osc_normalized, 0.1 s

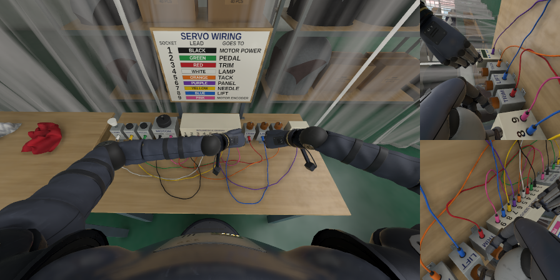R 506 -297 166, 68 -34 -65, 3 90 -43, 11, tips 15 29 124, 16 66 125, 6 43 72, -10 40 65, -22 40 56. L 507 -110 165, 70 -2 -71, -2 100 -6, 12, tips 15 -27 125, 15 -66 125, 6 -43 72, -10 -40 65, -21 -39 58. Base. Head 0 54. Camera 122 0 698, 58 0 -81, 0 -100 0

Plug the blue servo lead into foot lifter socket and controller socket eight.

[-0.046, -0.011, 0.055, 0.000, 0.000, 0.000, 0.78, 0.000, 0.000, 0.000, 0.000, 0.000, 0.000, 0.000, 0.003, 0.007, 0.000, 0.000, 0.008, -0.001, -0.001, 0.010, -0.048, -0.002, 0.054, 0.000, 0.000, 0.000, 0.74, 0.000, 0.000, 0.000, 0.000, 0.000, 0.000, 0.000, -0.003, 0.006, 0.000, 0.000, 0.000, 0.000, 0.000, 0.000, 0.000, 0.000, 0.000, 0.000, 0.000]
